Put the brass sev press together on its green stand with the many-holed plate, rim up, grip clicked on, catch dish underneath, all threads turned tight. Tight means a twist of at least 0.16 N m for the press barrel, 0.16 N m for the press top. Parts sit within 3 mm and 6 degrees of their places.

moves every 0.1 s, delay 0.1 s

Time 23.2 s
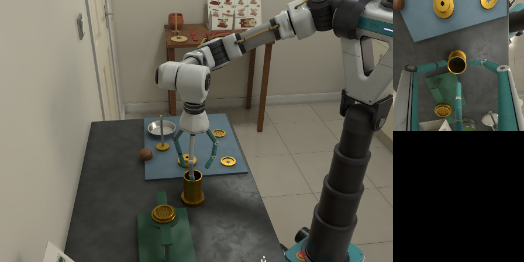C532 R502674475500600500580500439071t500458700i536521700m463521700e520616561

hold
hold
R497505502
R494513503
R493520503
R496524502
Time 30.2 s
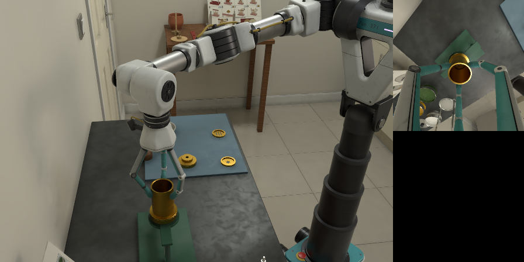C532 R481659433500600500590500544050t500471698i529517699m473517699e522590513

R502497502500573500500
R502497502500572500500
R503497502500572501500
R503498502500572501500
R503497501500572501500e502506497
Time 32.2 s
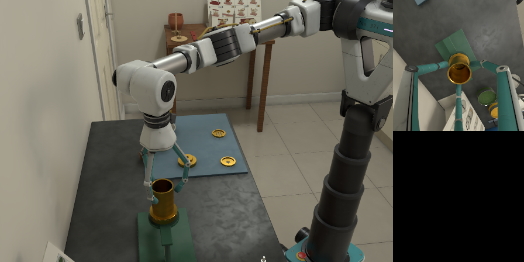C532 R481659434500600500564500424063t500464699i533520699m468519699e522592513

R502498499500424500500
R502499499500424500500t500499500
R503499499500424500500
R503499499499424500500
R503498499499424500500
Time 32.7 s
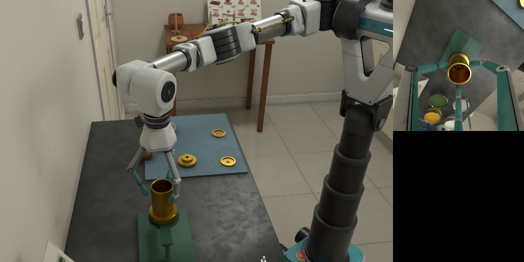C532 R481659433500600501596500527064t500462699i534519699m467519699e522590513

R503498500499424500500
R503498500500424500500
R503499501500423501500
R504499500500423500500
R504499501500424500500e500501499
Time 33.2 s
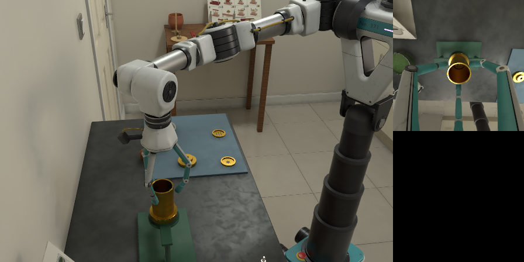C532 R482659433500600500525500597064t500461699i534519699m467519699e522589513

R503499502500424500500e500502500
R503499502500424500500
R502499502500424500500
R502498502500424500500
R501498501500424500500
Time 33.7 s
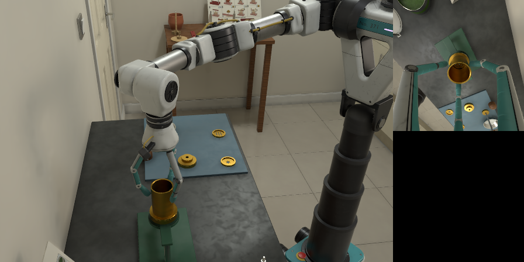C532 R482659434500600500429500570064t500461699i534519699m467519699e521589514

R502498501500424500500
R501499501500424500500
R501499501500426500500t500502500i498499500m502499500
R501498501500441500500t500508500i493496500m507496500
R501498501500459500500t500504499i494497499m505497499
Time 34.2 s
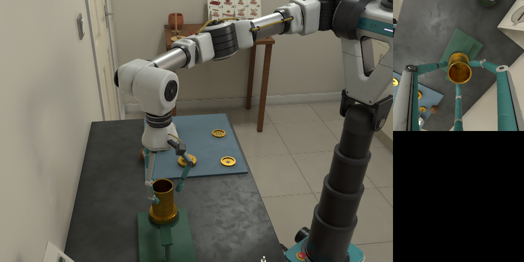C532 R482659434500600500403500475062t500463699i533519700m468519699e521588515

R502498501500478500500t500518496i477487494m522487494
Rt500531490i458474483m540477484
Rt500543483i444466471m553470473
R503498500t500541484i445465471
hold
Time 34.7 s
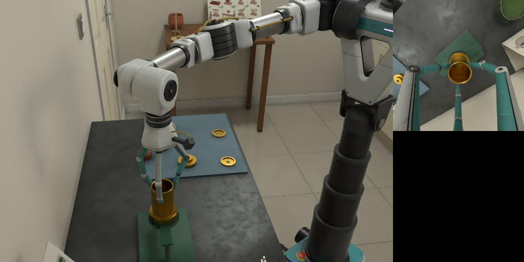C532 R482659434500600500413500450051t500470697i529520699m473514698e521587516

Rt500539485
Rm553472473
hold
hold
R502497499
hold
hold
Ri446463471m553473473
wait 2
R503497499500523500500
R503497499500546500500t500539486m554474473
R503497498500565500500
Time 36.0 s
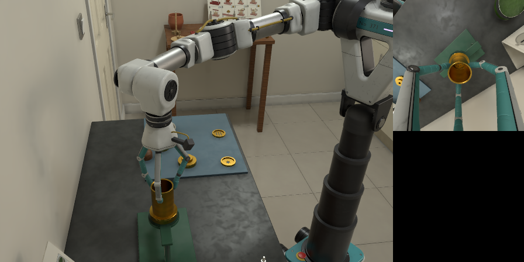C532 R482659434500600500409499459050t500471697i529519699m474515698e521587516

R503497498500573500500
R503497497500576500500
R502497497500576500500e504505494
R502497497500577500500
R501497498500577500500
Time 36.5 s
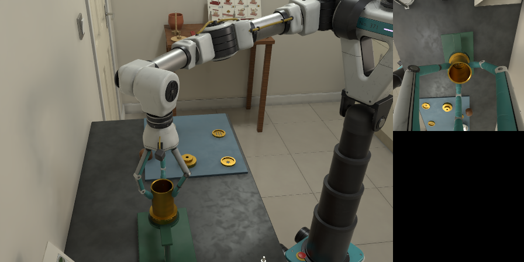C532 R482659434500600500415500553050t500471697i529519699m474516698e521588515

R500497498500577500500
R500498498500577500500
R500497499500577500500
R499497499500577501500
R499497500500577501500
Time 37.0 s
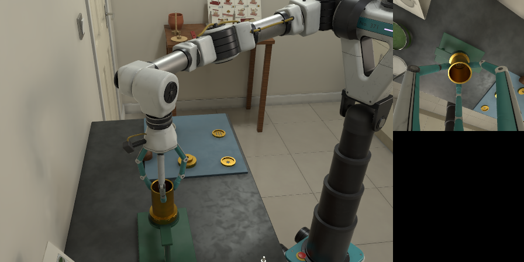C532 R482659433500600500504500600050t500471697i530519699m475516698e522589513

R499497501500577501500
R499497501499577501500i444465470
R499498502499577500500
R500497502500576500500
R500497503500576500500
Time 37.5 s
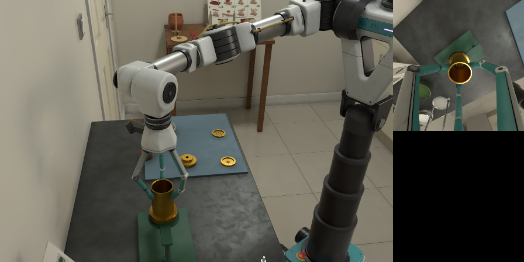C532 R481660433500600500589500546050t500471697i530519699m474516698e522590513

R501497503500576500500
R502497503500576501500
R502497503500577501500
R503497503500577500500e502507499
R503497503500576500500
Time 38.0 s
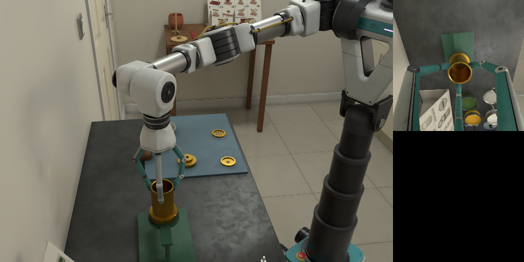C532 R481660433500600500585500447050t500471697i530519699m474516698e522591514

R504497503500576500500
R504497502501576500500
R505497502501573500500t500529491i456473481m541479482
R505497501501559500500t500510498i484490496m515492496
R504497501500541500500t500499500i501500500m500500501
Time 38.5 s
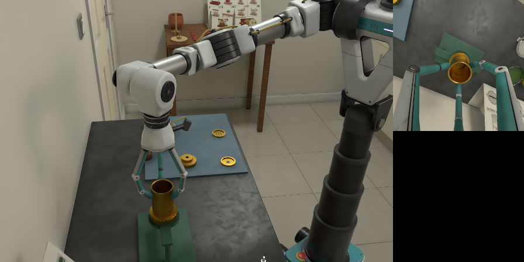C532 R481660434500600500498500400051t500471697i530519699m474516698e522593514

R504497500500523500500t500499500i501500500m499501500
R503498500500507500500t500499500i502501500m499501500
R502499499500482500500t500498500m499500499
R501499499500458500500i502501500m500500499
R501499499500440501500t500498500i501500500
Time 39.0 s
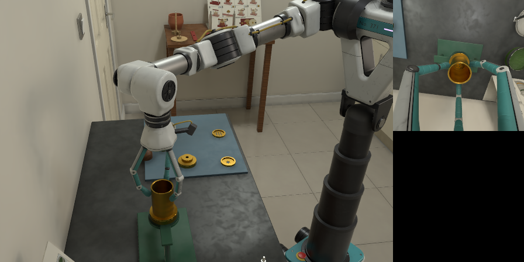C532 R481659434500600500482500402058t500467698i532521699m470518699e522594514

R501499499500432501500i499500500
R501499500500429500500i499500500
R501499499500429500500
R502499499500428500500
R502498498500428500500
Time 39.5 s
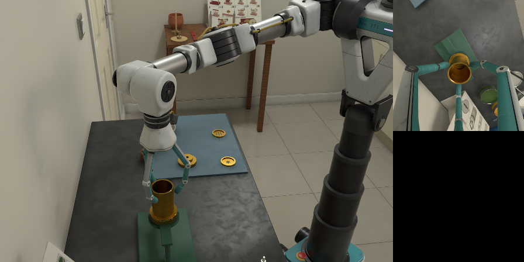C532 R481660434500600500567500426059t500466698i532521699m470518698e522592514

R502498499500428500500
R503498499500429500500
R503499499500429500500m498501500
R503499499500429500500t500499501i500499500m498501501
R503498500500428500500t500498501i501499500
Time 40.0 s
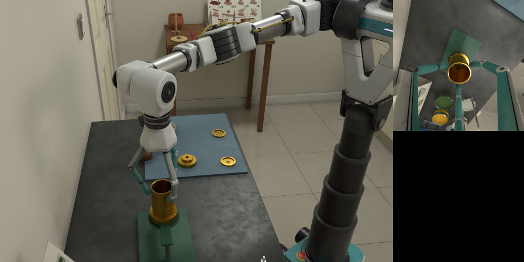C532 R481659433500600500599500515059t500466698i532521699m470519698e522590513

R503499500500428500500t500497501m498500501
R503498500499428500500i501499500
R503498500499428500500
R503498500499428500500t500499500m499500500
R503498500500428500500e501501500
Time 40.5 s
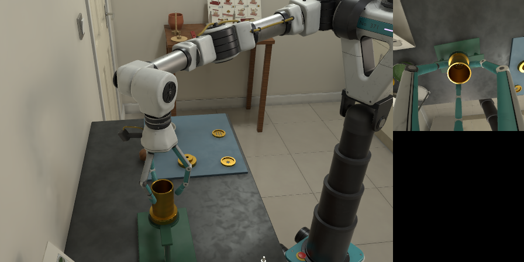C532 R482659433500600500542500591063t500463699i533519699m467519699e522589513

R503499501500429500500t500499501
R503499501500429500500
R503499502500429500500
R502498502500428500500
R502499502500428500500
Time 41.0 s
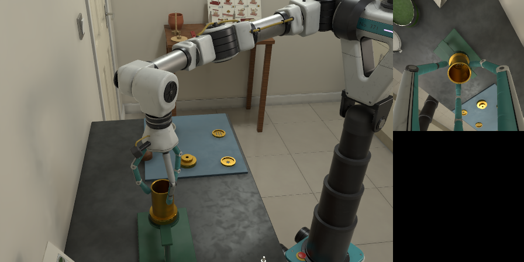C532 R482659433500600500457500590064t500462700i533519699m467519699e522589514

R502499501500431500500t500503500i498499500m502499500
R502499501500445500500t500505500i493496500m507496500
R502499501500461500500t500505500i496498500m508495500
R502498501500478500500t500506500i501500500m504498500
Rt500501500i499498500m501500500
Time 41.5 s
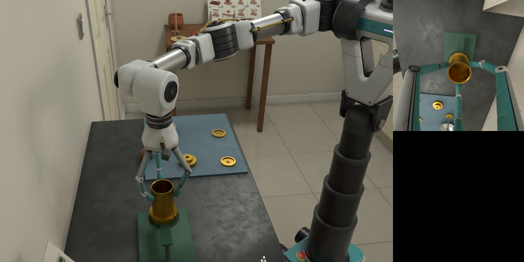C532 R482659434500600500403500524056t500466700i531519700m471515700e521588515

Rt500517496i477485494m522489494
Rt500533488i455474482m543477482
Rt500546481i441466469m557468469
Rt500544482i442466470m556470470
R501498499500513500500t500542483i443465470
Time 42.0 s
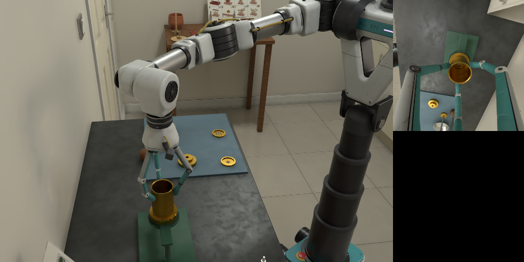C532 R482660434500600500402500518051t500471698i529519699m473514699e521588515

R501498499500535500500
R501498499500555500500i443464469m557471470
R501498498499568500500
R501498499499574500500
R501498499500576500500
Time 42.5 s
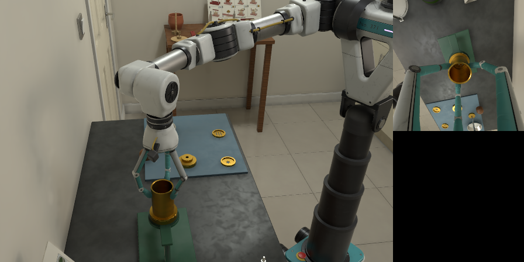C532 R482660434500600500427500568050t500471698i529520699m473514699e521588514

R500498499500576500500
R500498499500576500500e504505495
R500498500500575500500
R500498501500575500500m558472470
R500498501500575501500
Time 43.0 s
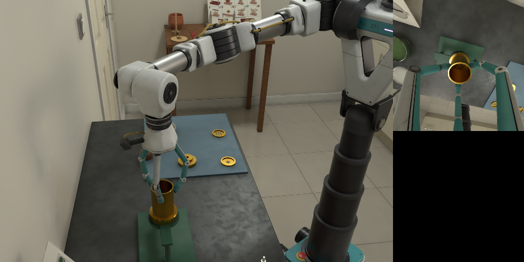C532 R482660433500600500511500599050t500471698i529520699m473514699e522590513

R500498501500576501500
R500498502500576501500
R500498502500576500500
R501498503500575500500
R502498503500575501500
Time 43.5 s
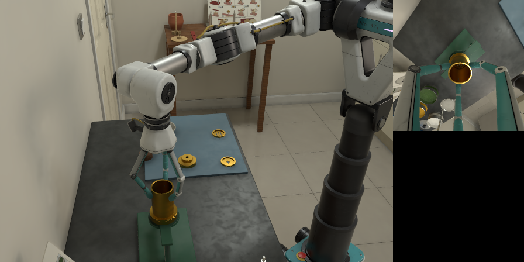C532 R481660433500600500595500531050t500471698i529519699m473515699e522590513

R502498503500575501500
R503498503500576501500t500541484m558473469
R503498503500568500500
R503498502500554500500
R504498502500541500500i443465470
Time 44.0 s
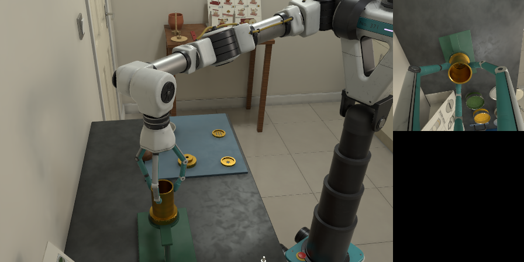C532 R481660434500600500578500437050t500471698i530519699m474516699e522592514

R504498501501533500500
R504498501501530500500i440468470m555470470
R505498501501529500500
R505498501500526500500i438471470m553468471
R503498501500497500500
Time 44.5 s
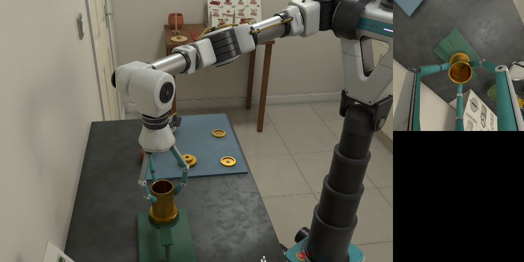C532 R480660434500600500542500409050t500472698i532517699m476518698e522592514

R502498500t500540485i438473470m553465471
hold
Ri438471468m554466470
hold
Rt500532489i449475478m546473479
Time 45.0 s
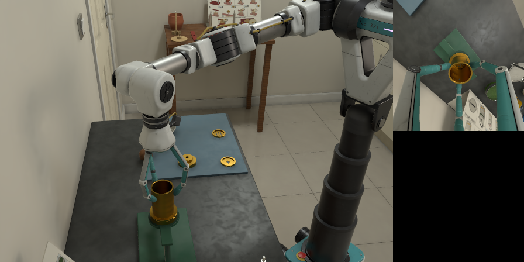C532 R480660434501600500548500412050t500472698i530520699m474517699e522592514

Rt500513497i479490495m519489495
R502497499t500499500i501500500m500501500
Rt500499500m499501500
R502496499t500499500i501501500m499501500
R502486500t500499500i501501500m499501500
R502474501t500497501i500499500m501498500
R502466505500498500500m506495500
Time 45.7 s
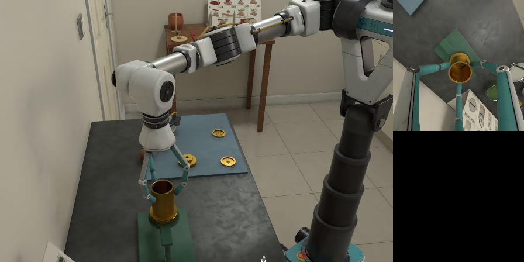C532 R480659434500600500548500412056t500469698i533521700m472518699e522591513

R501466513500496500500t500498501i500499500m509493500
R499474530500491500500t500505500i492495499m506496499
R497482547500486500500t500525494i469482491m525485490
R496491562500482500500t500500501i499499500m501500500
R496495570500479500500t500498502i504502502m499500503
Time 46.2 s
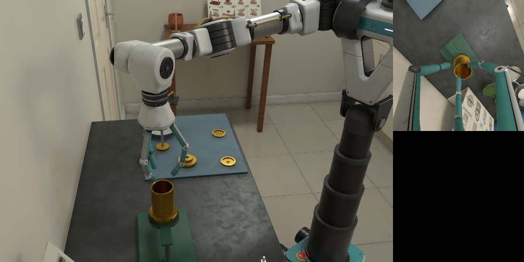C532 R480648441500600500555500416034t500475698i522514698m484509697e518588522

R496499573500478500500t500497503i508504504
R497501573501478500500t500504500i496497501
R497503572501478499500t500505500i491495500
R497504572501478499500t500504500i496498500
R496505572501478499500t500505499i494496498m507496498
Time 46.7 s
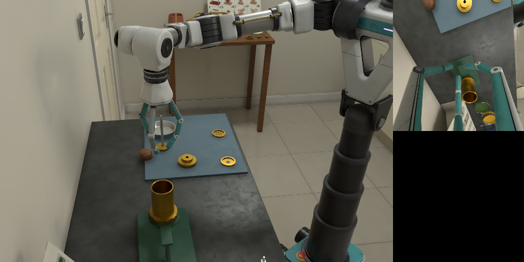C532 R477648469499600499577500436031t500477699i520512699m483510700e513592550

R496506573501479500500t500520493i476486490m526485489
R496506572500479500500t500500501i499499500m499501500
R496507572500479500500t500495502
R496508572500478499500
R496509572501478499500
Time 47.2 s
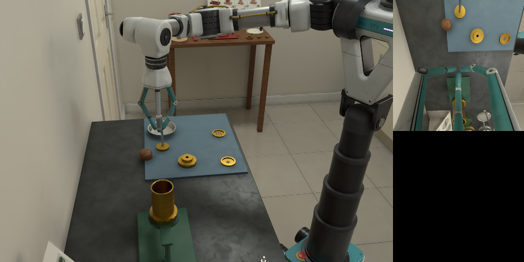C532 R475650498499600499592500461017t500484699i512507698m488507698e515592577

R496509572501478500500
R496510572500478500500
R496511571500479500500
R496512569500479500500
R497513558500482500500
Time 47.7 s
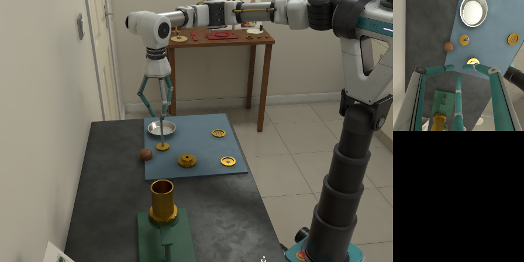C532 R473655527500600499600500490025t500481699i516509699m483510700e523590600

R498512545500485500500
R500509528
hold
hold
hold
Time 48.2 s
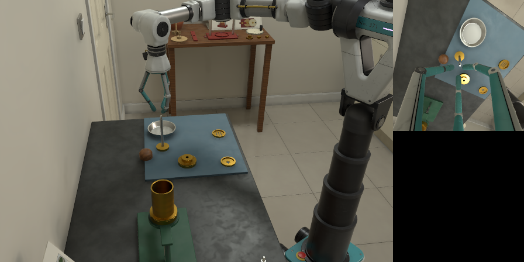C532 R471660544500600499600500509025t500481699i516509699m483510700e530587612

hold
hold
hold
R501499500
R500499500
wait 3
